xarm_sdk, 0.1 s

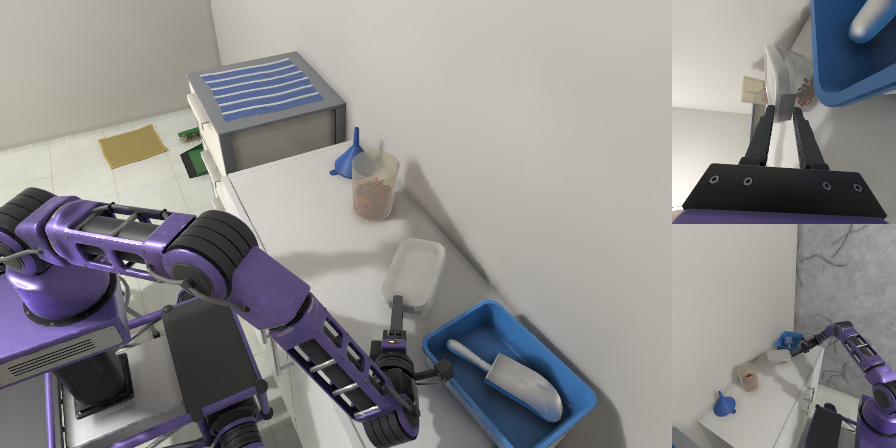R 559 -266 62, 56 80 -23, -1 -26 -96, 27. Camera 223 -680 799, 31 64 -70, 90 -44 1
arm.set_servo_cartesian([559.0, -266.1, 62.1, -103.2, -7.9, -33.2])
arm.set_gripper_position(283)

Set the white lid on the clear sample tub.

arm.set_servo_cartesian([563.9, -263.0, 60.0, -103.2, -8.0, -33.3])
arm.set_gripper_position(0)
